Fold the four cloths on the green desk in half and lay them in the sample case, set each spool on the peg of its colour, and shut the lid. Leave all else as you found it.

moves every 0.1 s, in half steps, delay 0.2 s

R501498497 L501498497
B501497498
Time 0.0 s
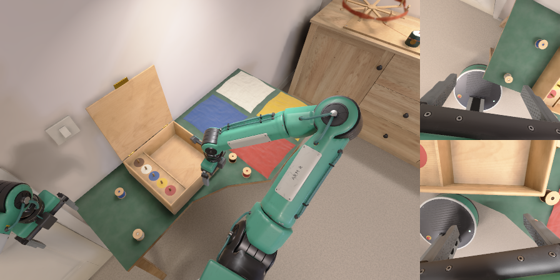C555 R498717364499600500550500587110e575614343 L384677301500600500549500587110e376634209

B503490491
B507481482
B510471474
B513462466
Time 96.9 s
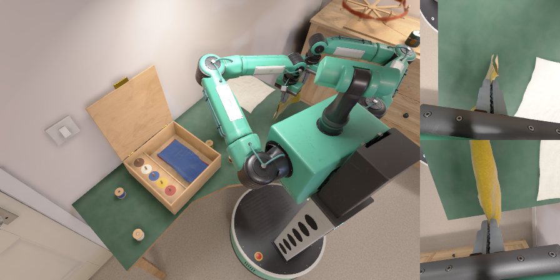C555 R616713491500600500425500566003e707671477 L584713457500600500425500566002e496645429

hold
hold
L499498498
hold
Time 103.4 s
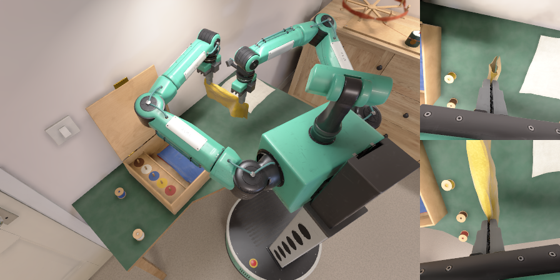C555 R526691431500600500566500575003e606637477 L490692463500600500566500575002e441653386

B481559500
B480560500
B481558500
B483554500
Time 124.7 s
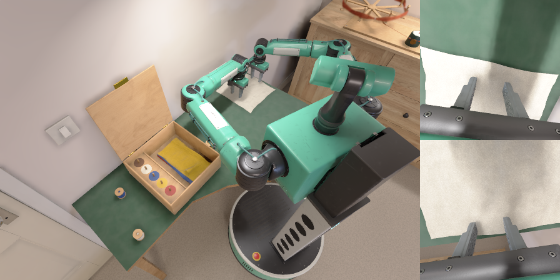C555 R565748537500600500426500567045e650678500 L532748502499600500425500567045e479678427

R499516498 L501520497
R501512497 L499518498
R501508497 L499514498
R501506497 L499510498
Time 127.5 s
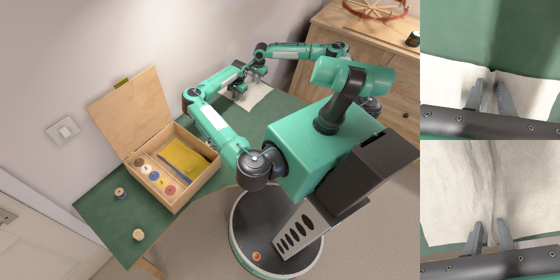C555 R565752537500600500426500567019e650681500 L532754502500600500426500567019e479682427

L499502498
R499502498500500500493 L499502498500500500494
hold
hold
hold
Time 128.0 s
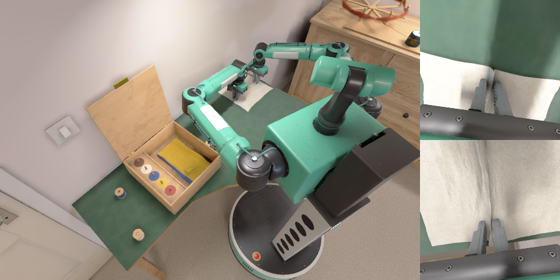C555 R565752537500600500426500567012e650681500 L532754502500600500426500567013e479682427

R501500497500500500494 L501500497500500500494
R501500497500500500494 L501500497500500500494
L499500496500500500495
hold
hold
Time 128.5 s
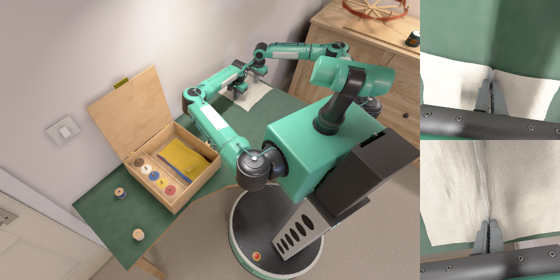C555 R565752537500600500426500567003e650681500 L532754502499600500426499567003e479682427

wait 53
R501496497 L501498497
R501494497 L501494497
R499490498500500500495 L501488497
R499484498 L499484498
R499478498 L499480498
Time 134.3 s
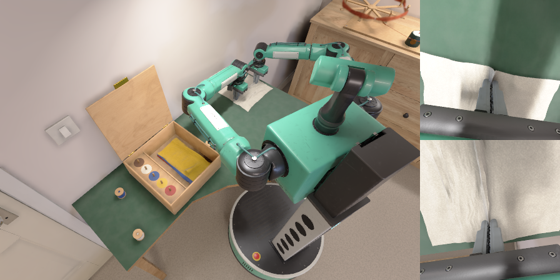C555 R565752537500600500426500567003e650680500 L532753502499600500426500567002e479681427

R499476496 L501476497
R499472496 L501472497
R498468497 L499470498
R498466497 L499466498
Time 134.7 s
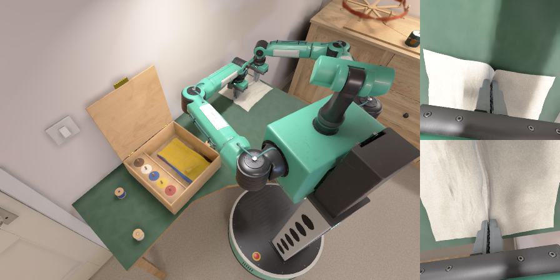C555 R565748536500600500426500567002e651678500 L532749502500600500426500567002e479679427

R499464496 L501464497
R501462497 L502462496
R501460497e494478502 L502460496e502492503
R501458497e492484503 L501460497500502500500e503480501
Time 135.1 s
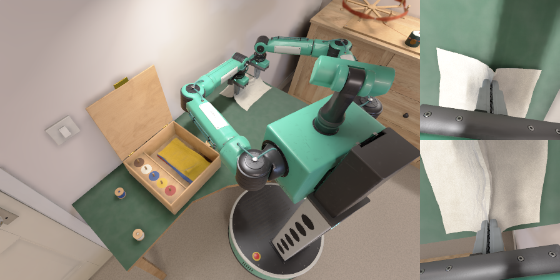C555 R565739536499600500426500567002e651675500 L532741502500600500425500567002e478675427

R499460496e496482501 L499460496e504482502
R501460494500502500500 L501458497e503480501
R501458494 L499460496
R503458493500502500500 L501458494500502500500
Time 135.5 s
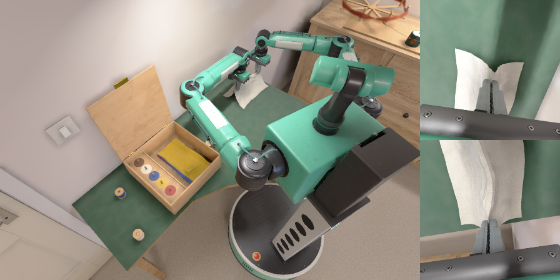C555 R565732536499600500426500567002e652670500 L533733502500600500426500567002e478670427

R506458491500504500500 L501458494500504500500
R507458488502506499500 L501460494500506500500
R508458487502508499500 L498458494500508500500
R509460485499508498500 L498458494500508500500
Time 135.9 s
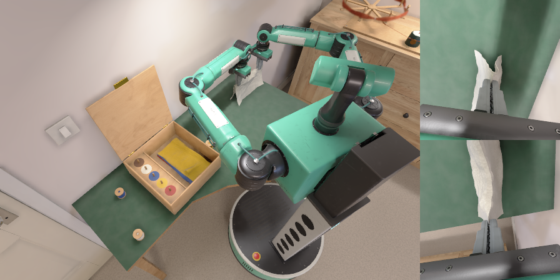C555 R566723535499600500428500569002e654667500 L533724501500600500428500569002e478665426

R509460485500508500500 L500462493500508500500
R510462482500510500500 L499462496500510500500
R510464482500512500500e509482496 L498464497500512500500
R510466479500514500500 L497466495500514500500
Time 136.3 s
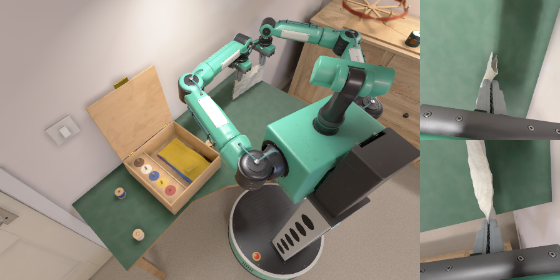C555 R569714532500600500432500574002e657664499 L533716501500600500432500574002e478661426

R511466476500516500500 L496466493500516500500
R511466469499518498500 L492468495500520500500
R510466465499524498500 L489468498500524500500
R510468457500528500500 L488470496500528500500
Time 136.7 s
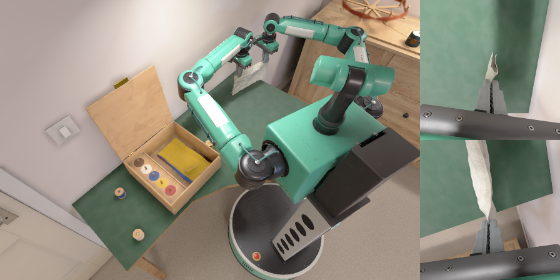C555 R571706527500600500443500582002e660660498 L532707500500600500443500582002e478658425

R510470453500530500500 L486470497500530500500
R508470450500534500500e514482493 L486470500500532500500
R504472447500536500500 L486472500500534500500
R498476446499536498500 L485476503500536500500
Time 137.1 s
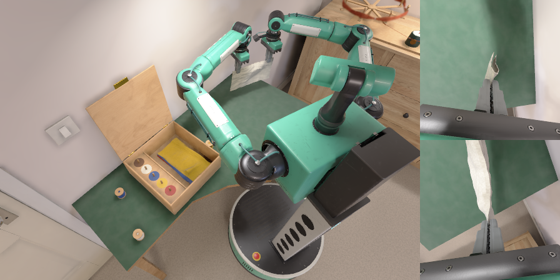C555 R573701518500600500460500592002e664656496 L529702500500600500460500592002e477655424

R495480448499534498500 L483480504500536500500
R492482451500532500500 L484484505500534500500
R488486453500532500500 L484486505500532500500
R485488455500532500500 L484488505500532500500
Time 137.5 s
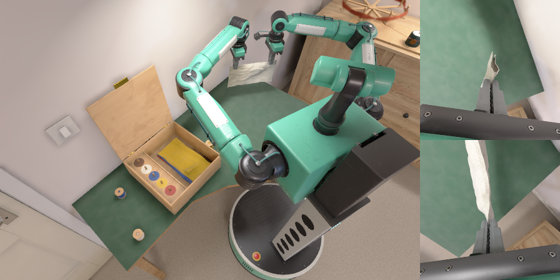C555 R573696507500600500486500599002e665653495 L526697502500600500486500599002e477654424

R480488455500532500500e481482500 L483488507502532499500
R475488454500532500500 L482488505502532499500
R472488454499532498500 L481490503500532500500
R471490452499532498500 L482490505500532500500
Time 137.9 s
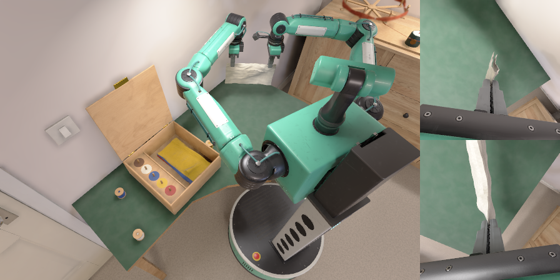C555 R570694498500600500511500599002e662650495 L523695504500600500511500599002e477654424

R468490454500532500500 L484490505500532500500
R466492455500532500500 L485492503501532502500
R464492456500532500500 L482492502501530502500
R461494459500532500500e457480500 L482492502500530500500
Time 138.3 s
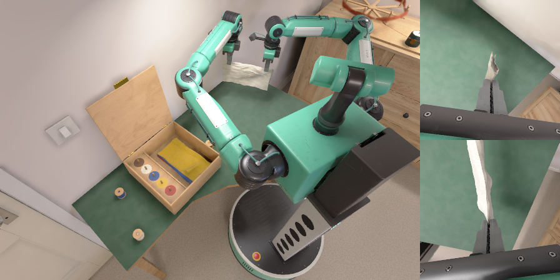C555 R563692488500600500535500594002e654646496 L519693505500600500535500594002e477654424

R459494460500530500500e456480498 L484494501500530500500
R462494463500528500500e456484498 L486496500500528500500
R462496467500524500500e458488499 L486496500500524500500
R465496473500522500500 L488496500500522500500
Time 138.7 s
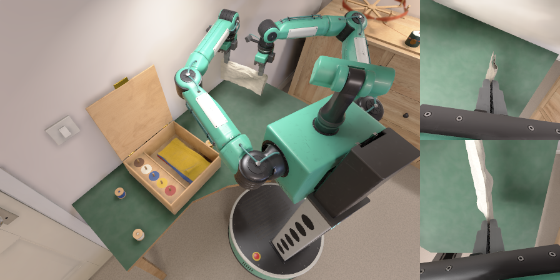C555 R554691479500600500556500583002e645642495 L515692506500600500556500583002e476654423

R469498475500520500500 L490498499500520500500
R474498479501516502500 L492498498500516500500
R480498484501512502500 L492498498500512500500
R488498489500508500500 L494498499501508502500
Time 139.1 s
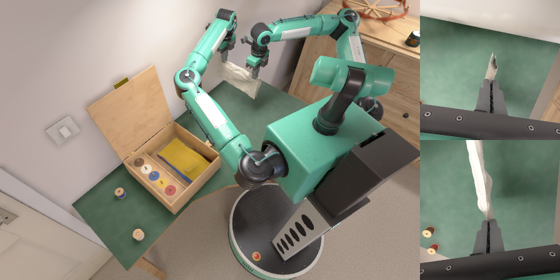C555 R547691474500600500569500573002e637639494 L513692506500600500569500573002e476654423

R492498491500506500500 L497498499503506501500
hold
hold
L501498497
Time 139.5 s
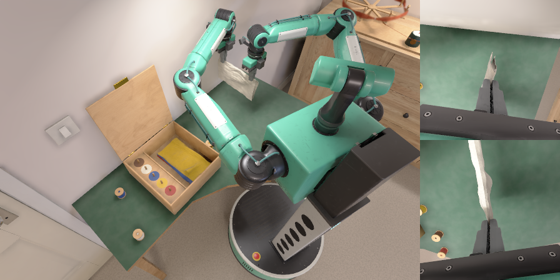C555 R544691472500600501573500568002e635638494 L512692507500600501573500568002e475654423

hold
hold
hold
hold
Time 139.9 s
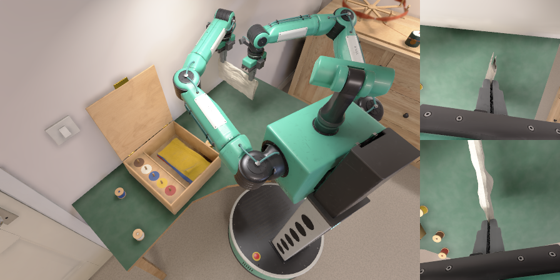C555 R544691472500600500573500568002e635638494 L512692507500600501573500568002e475654423

hold
hold
hold
hold
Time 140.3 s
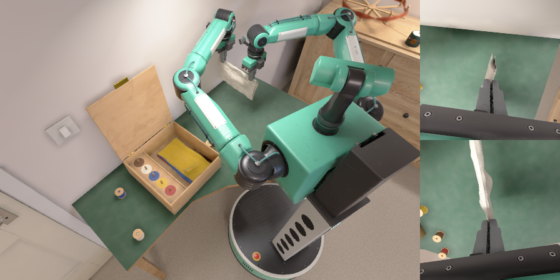C555 R544691472500600500573500568002e635638494 L512692507500600501573500569002e475654423

hold
B499501500
B497506501
B493515502
L496496493500500500500 B488524503
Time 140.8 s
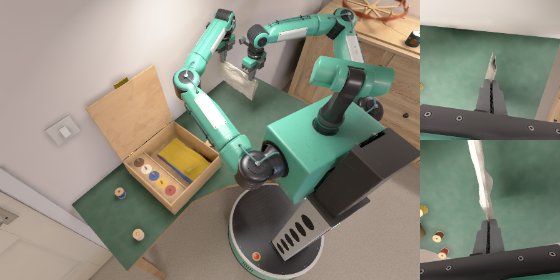C555 R544691471500600500573500568002e634639493 L512692506500600500573500569002e475654422

B484532505
B480538506
B477545507
B475549508
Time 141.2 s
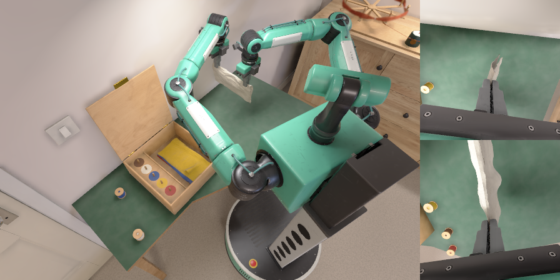C555 R533691458500600500572500570002e623638481 L500691492500600500572500570002e465654407

B472554508
B470557509
B470559509
B469559510
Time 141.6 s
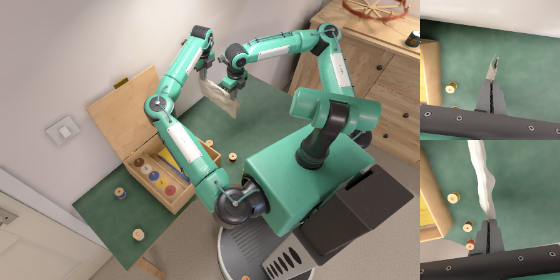C555 R514691431500600500570500572002e606638460 L480691464500600500570500572002e449654382

B470558509
B471557509
B472554508
B474549508
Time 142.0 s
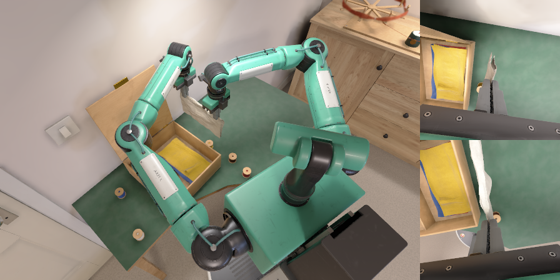C555 R497691408500600501568500573002e586638436 L462691440500600500568500573002e432654354

B478544507
B481537506
B485529505
B489522504
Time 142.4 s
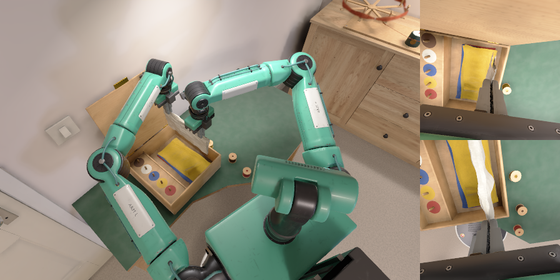C555 R483690387500600501567499575002e572638417 L448691418500600500566500575002e420654332

B493514502
B497506500
hold
hold
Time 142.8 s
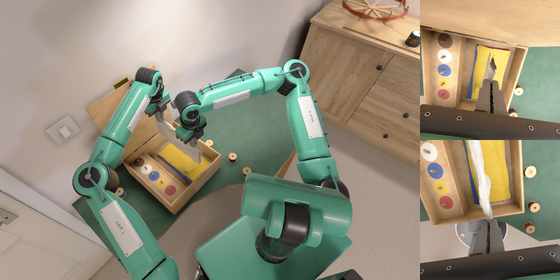C555 R479691380500600501566500575002e567639411 L443691411500600500566500575002e415654325

hold
hold
hold
hold
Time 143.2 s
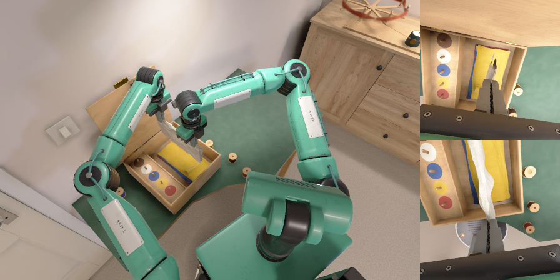C555 R479691381500600500566500575002e567639411 L444691412500600500566500575002e416654325

hold
hold
L501498497
hold
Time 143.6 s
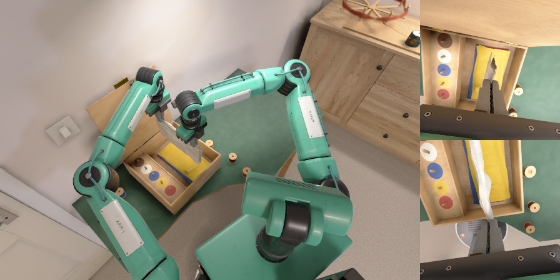C555 R479691381500600500566500575002e567638411 L444691412500600500566500575002e415654325

hold
hold
hold
hold
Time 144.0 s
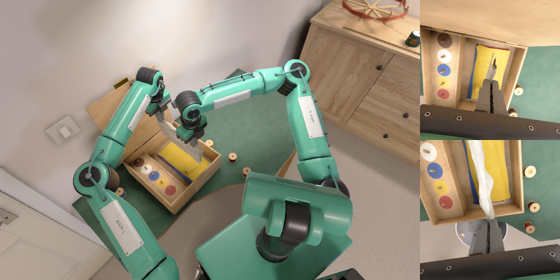C555 R479691381500600500566500575002e567638411 L444691412500600500566500575002e415654325

hold
hold
hold
hold
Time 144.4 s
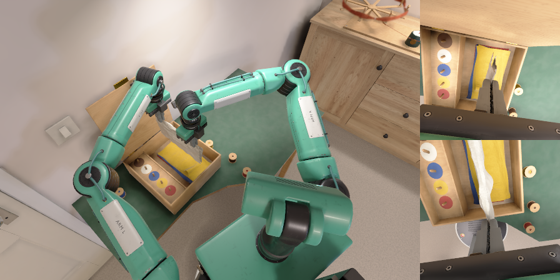C555 R479691381500600500566500575002e567638411 L444691412500600500566500575002e415654325

hold
hold
hold
R504500502 L504500502
R509502506 L509502506
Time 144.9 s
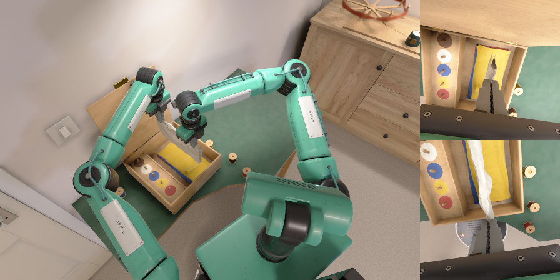C555 R479691381500600500566500575002e567638411 L444691412500600500566500575002e415654325

R513506513 L513506513
R518510520 L519508521
R523514524 L525514527500502500500
R526518526500502500500 L526518529
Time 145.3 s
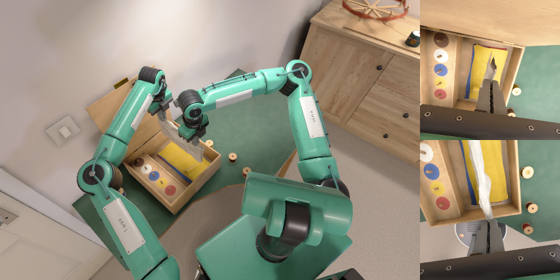C555 R482692384500600500566500575002e571640412 L446693415500600500566500575002e419654328

R525522527 L526522529
R524524525 L525524527
R519526518 L521526522502502499500
R516530513 L517530515
